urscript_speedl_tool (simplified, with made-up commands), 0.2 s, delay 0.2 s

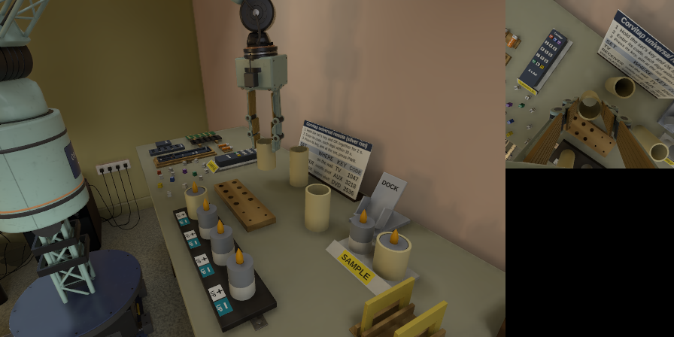R 22 285 802, 1 100 1, 81 -1 -58, 57. Base. Camera 430, -2 42 91, 100 6 0

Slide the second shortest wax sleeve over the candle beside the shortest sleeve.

speedl(in_tool([-0.226, 0.026, -0.084, 0.00, 0.00, 0.00]), a=5)
rq_move(176)
set_base([0.000, 0.000, 0.00])
